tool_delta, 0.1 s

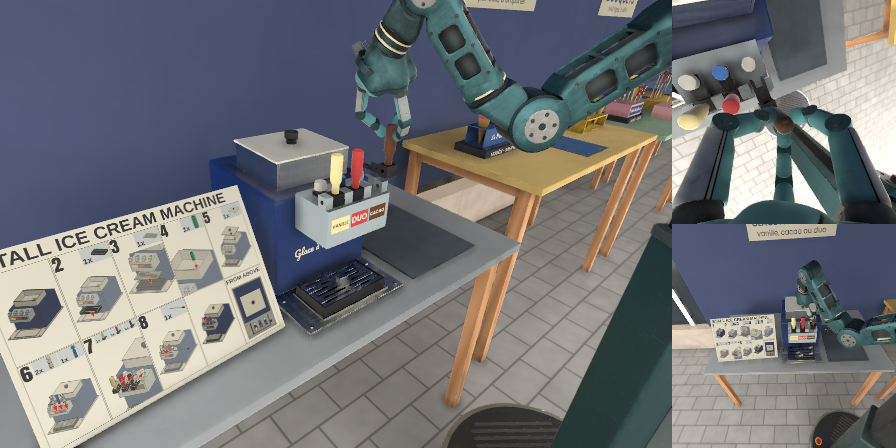R 114 202 754, 24 91 33, 97 -21 -13, 17, tips 0 -17 151, 14 8 151, -15 9 151. Base. Camera 1312, 2 47 88, 100 -5 0

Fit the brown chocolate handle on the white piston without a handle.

R498493511500499501486t500513493i487492493m516487490 B500500500
